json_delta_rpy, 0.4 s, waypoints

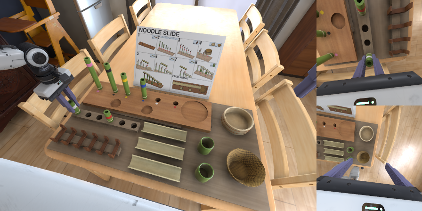R 409 -285 1073, 0 0 -100, 0 -100 0, 128. L 423 477 779, 0 0 -100, -100 1 0, 24. Base. Head 14 52. Camera 143 18 1279, 60 15 -79, 24 -97 0

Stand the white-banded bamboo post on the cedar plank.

{"left": {"position": {"x": -1.5, "y": -18.0, "z": 46.5}, "grip": 0.00}, "base": {"forward": -0.1, "left": 0.0, "turn_left": 0.0}, "head": {"pan": 0.1, "tilt": -0.1}}
